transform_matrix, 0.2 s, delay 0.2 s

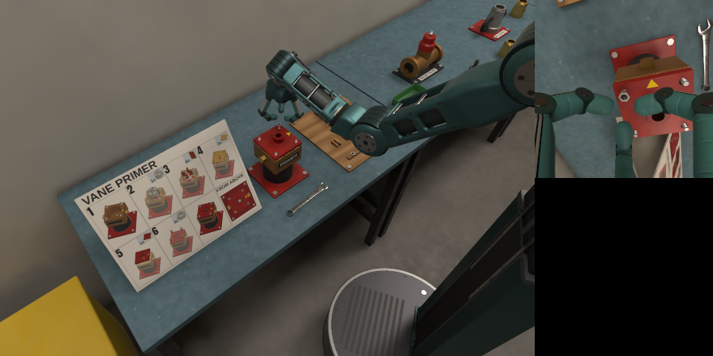R 560 -219 189, 4 -2 -100, -28 96 -3, 24, tips 0 -20 137, 18 10 136, -17 10 136. Base. Camera 288 567 950, 23 -57 -78, -93 -35 -2
matrix: -0.960 -0.275 0.044 0.560 -0.276 0.961 -0.020 -0.219 -0.037 -0.031 -0.999 0.189; gripper: 0.024; thumb: 0.000 -0.020 0.137; index: 0.018 0.010 0.136; middle: -0.017 0.010 0.136
base: 0.000 0.000 0.000

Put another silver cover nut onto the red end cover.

matrix: -0.971 -0.098 0.217 0.495 -0.131 0.981 -0.145 -0.262 -0.199 -0.169 -0.965 0.184
